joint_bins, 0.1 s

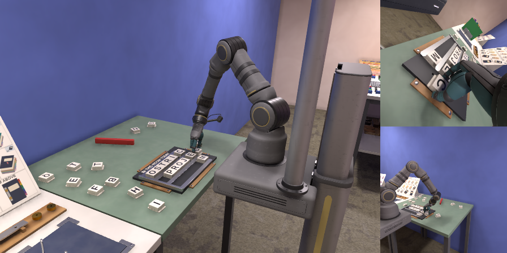R joints 19 38 -14 111 44 64 -154, 366 -96 25, 0 0 -100, -1 100 0, 23, tips 13 14 104, 13 62 105, 6 38 55. Torso joints 549. Base. Camera -130 993 587, 41 -84 -35, -89 -45 3

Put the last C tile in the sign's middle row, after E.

125 126 130 132 130 125 130 87 128 126 128 128 130 128 128 128 128 128 128 128 128
